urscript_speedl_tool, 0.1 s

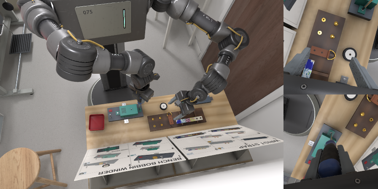R 35 834 383, 0 100 0, 78 0 -63, 29. L 215 907 352, -41 91 -11, -26 0 97, 82. Base. Camera 1002, 5 90 44, 100 -5 0

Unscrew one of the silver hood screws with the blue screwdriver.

speedl(in_tool([0.000, 0.000, 0.000, -0.01, -0.01, -1.48]), a=5) # right
rq_move(252) # right
speedl(in_tool([0.000, 0.000, 0.000, 0.00, 0.00, 0.00]), a=5) # left
rq_move(64) # left
set_base([0.000, 0.000, 0.00])
